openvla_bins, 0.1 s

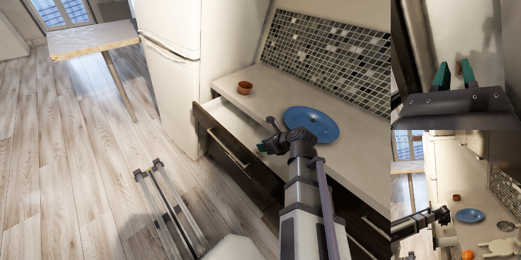R 309 72 679, -29 23 93, 82 -44 37, 27. Base. Camera 1393, 0 -65 -76

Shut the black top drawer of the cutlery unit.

128 123 122 128 128 128 73 128 128 128
